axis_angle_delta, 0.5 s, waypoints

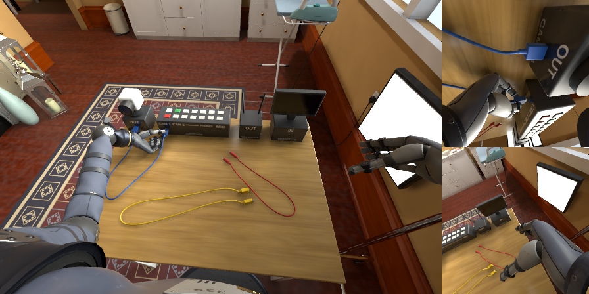R 419 -243 1066, 15 71 -69, 82 -48 -31, 96, tips 15 -12 123, 21 106 124, 4 106 125, -13 107 122, -28 104 102. L 597 342 801, 74 -66 -11, 12 -3 99, 0, tips 13 -36 124, 16 -57 126, 7 -45 63, -10 -42 56, -22 -42 51. Base. Head 12 53. Camera 141 -14 1409, 58 15 -80, 21 -98 -2

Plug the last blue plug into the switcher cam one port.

right position: 0.1 0.0 0.0; rotation: -0.98 0.07 -0.18 0.2; thumb: 0.0 0.0 0.0
left position: 1.1 0.1 0.4; rotation: 0.29 -0.67 0.68 0.2; thumb: 0.5 -2.9 -1.3; index: 0.6 2.9 -1.5; middle: 0.0 0.0 0.0; ring: 0.0 -0.1 0.0; little: 0.0 0.0 0.0
base: 0.0 0.0 0.0
